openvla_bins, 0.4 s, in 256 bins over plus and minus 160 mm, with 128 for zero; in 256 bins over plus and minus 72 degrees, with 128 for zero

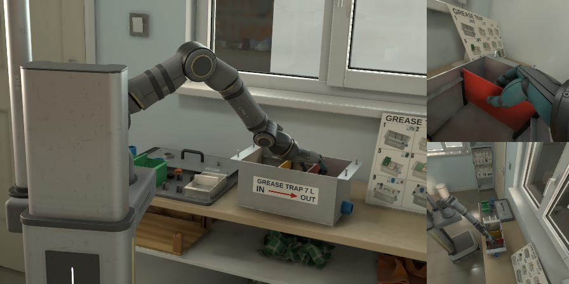R 299 90 1760, 27 65 71, 93 0 -36, 21, tips 13 22 105, 18 56 105, 3 57 106. Base. Camera 692, 3 -96 -28

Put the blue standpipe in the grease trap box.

127 102 117 128 128 128 68 128 128 128 128 128 128 128 128 128 128 128 128
